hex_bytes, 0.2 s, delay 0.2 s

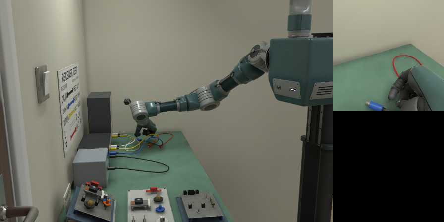R -131 463 1580, -36 87 35, 68 -1 73, 7, tips 17 31 106, 18 62 108, 7 43 74, -10 40 66, -22 39 60. Base. Camera 495, 0 21 98, 100 1 0

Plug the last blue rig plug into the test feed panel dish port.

81D80C89B800800800E3C7FB7DA80080282A801800800800800800800800800800800800800
